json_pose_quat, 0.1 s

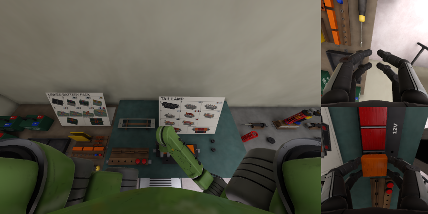R 266 -25 84, 0 0 -100, -100 -1 0, 53, tips 18 -35 146, 18 35 146, -18 34 146, -18 -35 146. L 91 588 124, 0 15 -99, -99 -14 -3, 10, tips 18 13 146, 18 -13 146, -18 -13 146, -18 13 146. Base. Head 0 57. Camera 101 1 818, 55 0 -84, 0 -100 0
{"right": {"position": [0.266, -0.025, 0.084], "rotation": [0.003, 0.710, -0.704, 0.000], "gripper": 0.053, "thumb": [0.018, -0.035, 0.146], "index": [0.018, 0.035, 0.146], "middle": [-0.018, 0.034, 0.146], "ring": [-0.018, -0.035, 0.146]}, "left": {"position": [0.091, 0.588, 0.124], "rotation": [0.058, -0.754, 0.653, 0.048], "gripper": 0.010, "thumb": [0.018, 0.013, 0.146], "index": [0.018, -0.013, 0.146], "middle": [-0.018, -0.013, 0.146], "ring": [-0.018, 0.013, 0.146]}, "base": [0.000, 0.000, 0.000], "head": [-0.001, 0.993]}

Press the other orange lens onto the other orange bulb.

{"right": {"position": [0.266, -0.025, 0.081], "gripper": 0.038, "thumb": [0.018, -0.007, 0.137], "index": [0.018, -0.006, 0.132], "middle": [-0.018, -0.005, 0.131], "ring": [-0.018, 0.005, 0.131]}, "left": {"index": [0.018, -0.014, 0.146]}, "head": [0.000, 0.991]}
